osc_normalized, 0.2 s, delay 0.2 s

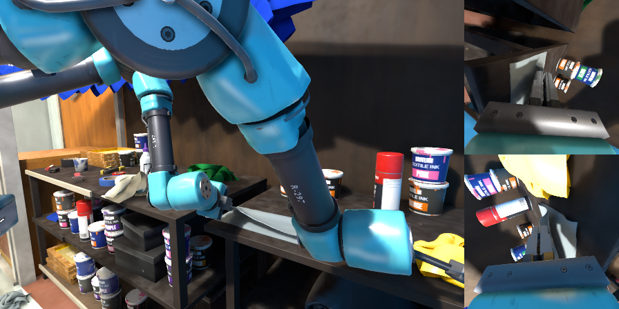R 897 -221 751, 80 45 -41, -35 -20 -91, 2. L 679 125 748, 66 58 -48, 41 26 88, 2. Camera 437 -517 999, 38 91 -14, 92 -39 -2

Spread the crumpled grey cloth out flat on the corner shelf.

[-0.022, -0.015, -0.085, 0.018, -0.018, 0.052, 1.00, -0.029, -0.014, -0.081, -0.026, 0.032, -0.013, 1.00]
